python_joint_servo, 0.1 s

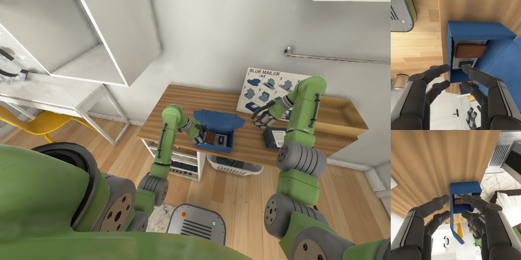R joints 11 31 53 23 94 -153 -115, 614 -222 184, -6 51 -86, -100 -1 7, 22, tips 19 -19 147, 18 19 147, -18 19 147, -18 -19 146. L joints 1 -13 47 87 84 -132 -117, 496 32 117, 19 -53 -82, 98 8 18, 23, tips 18 20 147, 18 -20 146, -18 -19 146, -18 20 147. Torso joints 706. Base. Camera 104 -33 728, 57 17 -80, 24 -97 -3
right.servo_j([0.200, 0.544, 0.932, 0.406, 1.649, -2.668, -2.015])
right.gripper.move(0.022)
right.move_thumb(0.019, -0.019, 0.147)
right.move_index(0.018, 0.019, 0.147)
right.move_middle(-0.018, 0.019, 0.147)
right.move_ring(-0.018, -0.019, 0.146)
left.servo_j([0.015, -0.230, 0.821, 1.516, 1.464, -2.304, -2.037])
left.gripper.move(0.023)
left.move_thumb(0.018, 0.020, 0.147)
left.move_index(0.018, -0.020, 0.146)
left.move_middle(-0.018, -0.019, 0.146)
left.move_ring(-0.018, 0.020, 0.147)
torso.move(0.706)
base.move(0.000, 0.000, 0.000)

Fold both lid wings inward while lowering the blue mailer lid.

right.servo_j([0.169, 0.665, 0.720, 0.472, 1.548, -2.568, -2.100])
right.gripper.move(0.021)
right.move_index(0.018, 0.018, 0.147)
right.move_ring(-0.018, -0.020, 0.146)
left.servo_j([0.108, -0.132, 0.923, 1.310, 1.637, -2.504, -1.944])
left.gripper.move(0.022)
left.move_thumb(0.018, 0.019, 0.147)
left.move_index(0.018, -0.019, 0.146)
left.move_ring(-0.018, 0.019, 0.147)
